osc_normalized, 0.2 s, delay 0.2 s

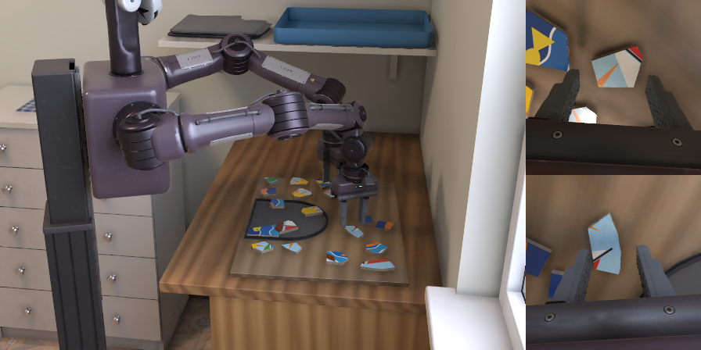R 601 -81 54, -1 0 -100, -99 -12 1, 44. L 626 163 54, 0 0 -100, 23 -97 0, 64. Base. Camera 11 -1620 883, 20 90 -39, 97 -22 0

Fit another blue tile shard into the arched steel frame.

[-0.006, -0.002, 0.004, 0.000, 0.000, 0.000, 0.20, -0.003, -0.003, 0.001, -0.004, -0.011, -0.012, -0.16, 0.000, 0.000, 0.000]
